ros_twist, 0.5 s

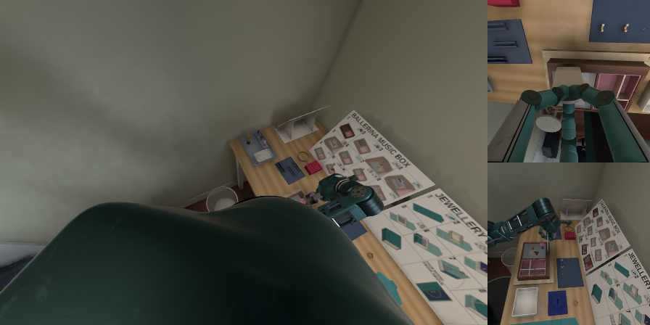R 413 -155 938, 0 13 -99, -93 -38 -5, 2, tips 0 -7 152, 6 4 152, -12 7 153. Base. Camera 88 30 1607, 43 22 -88, 45 -89 0

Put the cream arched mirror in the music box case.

twist: {linear: {x: 0.012, y: 0.016, z: -0.014}, angular: {x: -0.14, y: 0.11, z: 0.00}}
gripper: {position: 0.000}
thumb: {thumb_x: 0.000, thumb_y: 0.000, thumb_z: 0.000}
index: {index_x: 0.000, index_y: 0.000, index_z: 0.000}
middle: {middle_x: 0.000, middle_y: 0.000, middle_z: 0.000}
cmd_vel: {linear: {x: 0.000, y: 0.000}, angular: {z: 0.000}}
